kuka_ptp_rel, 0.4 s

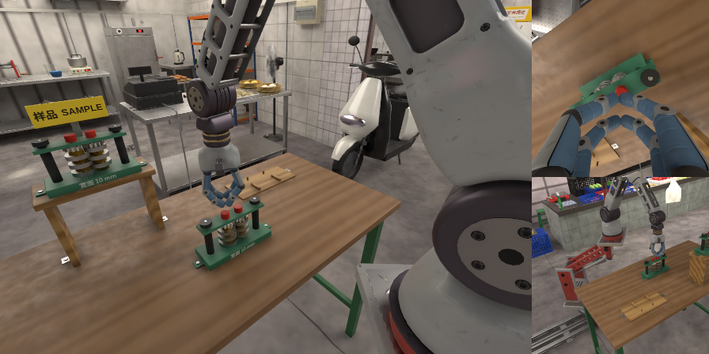R joints 40 29 115 -1 35 -53, 637 -316 153, 0 -1 -100, 97 25 0, 0, tips 19 -9 144, 18 6 144, -18 7 145, -18 -7 144. Torso joints 460. Base. Camera 501 223 516, 5 -87 -49, -100 -5 -2

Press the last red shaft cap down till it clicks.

PTP_REL {A1 -0.02, A2 -8.10, A3 4.16, A4 0.07, A5 3.96, A6 -0.06}
GRIP(51.7)
SET_thumb({thumb_x 0.0, thumb_y -12.7, thumb_z 1.4})
SET_index({index_x 0.0, index_y 14.7, index_z 1.8})
SET_middle({middle_x 0.0, middle_y 15.4, middle_z 2.0})
SET_ring({ring_x 0.0, ring_y -15.7, ring_z 1.8})
